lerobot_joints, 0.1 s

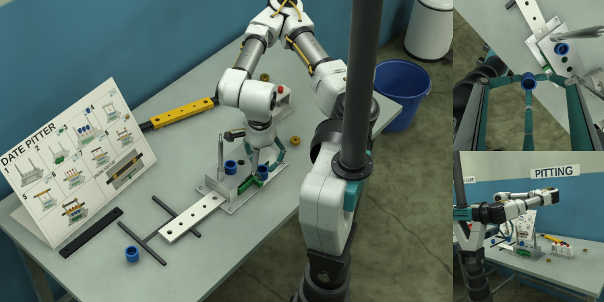R joints 104 48 -88 143 -77 96 1, 251 -149 175, -3 -10 -99, 7 -99 10, 30, tips 0 -21 199, 19 11 199, -18 11 199. Torso joints 300. Base. Camera -115 945 1503, 27 -62 -74, -92 -39 0
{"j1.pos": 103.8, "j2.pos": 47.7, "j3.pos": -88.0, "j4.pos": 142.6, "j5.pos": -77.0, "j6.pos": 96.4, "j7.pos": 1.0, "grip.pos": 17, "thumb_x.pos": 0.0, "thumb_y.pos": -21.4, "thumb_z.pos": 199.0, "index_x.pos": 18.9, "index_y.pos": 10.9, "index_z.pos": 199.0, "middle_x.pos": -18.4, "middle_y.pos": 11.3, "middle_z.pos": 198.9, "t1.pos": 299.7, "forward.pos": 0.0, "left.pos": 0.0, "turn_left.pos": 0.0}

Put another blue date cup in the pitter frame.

{"j1.pos": 104.0, "j2.pos": 50.3, "j3.pos": -87.5, "j4.pos": 143.2, "j5.pos": -76.5, "j6.pos": 97.0, "j7.pos": -0.4, "grip.pos": 9, "thumb_x.pos": 0.0, "thumb_y.pos": -14.6, "thumb_z.pos": 197.3, "index_x.pos": 9.6, "index_y.pos": 5.0, "index_z.pos": 196.2, "middle_x.pos": -9.2, "middle_y.pos": 5.7, "middle_z.pos": 195.9, "t1.pos": 299.7, "forward.pos": 0.0, "left.pos": 0.2, "turn_left.pos": 0.0}
